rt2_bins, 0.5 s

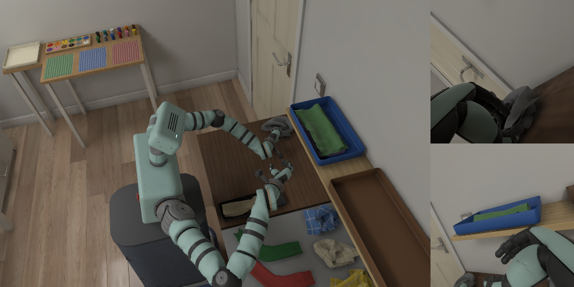R 495 -140 1171, 2 91 -42, 100 0 6, 30, tips 13 18 105, 18 61 106, 3 61 106. L 669 293 795, 38 48 -79, -49 -63 -61, 23, tips 12 -22 104, 18 -57 106, 3 -58 105. Base. Camera 181 -884 2262, 8 64 -76, 97 -22 -9

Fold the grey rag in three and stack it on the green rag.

0 128 128 128 128 128 128 159 128 128 128 128 128 128 128 128 128 135 135 124 128 128 128 179 128 128 128 128 128 128 128 128 128 128 128 128
